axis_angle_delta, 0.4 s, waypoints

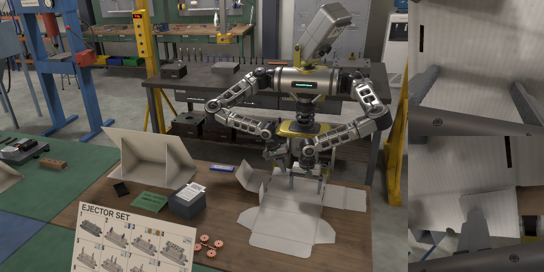R 306 -47 23, 0 38 -93, 1 -93 -38, 0. L 421 69 15, 0 0 -100, 0 -100 0, 105. Base. Camera 1689 193 939, -81 -37 -46, -38 92 -8

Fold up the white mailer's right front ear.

right position: 0.1 -1.1 4.1; rotation: -0.92 -0.38 -0.07 9.2; gripper: 3.1
left position: -0.1 0.1 -1.2; rotation: -0.49 0.86 0.12 0.3
base: 0.0 0.0 0.0
